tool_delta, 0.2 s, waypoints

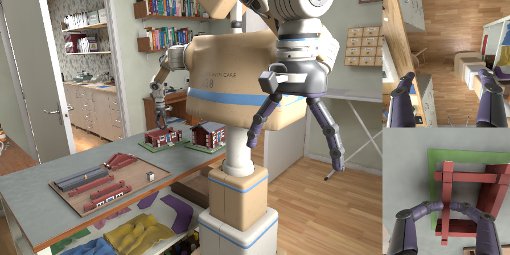R -209 502 1590, 0 100 0, 60 0 -80, 10, tips 0 -13 130, 0 13 131. L 156 177 410, 0 100 0, -71 0 71, 126, tips 0 75 146, 0 -74 147. Base. Camera 575, -2 30 95, 100 5 0

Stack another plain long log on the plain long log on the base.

R500500500500500499507t500496500i500503500 L500500500500500500500 B499500500
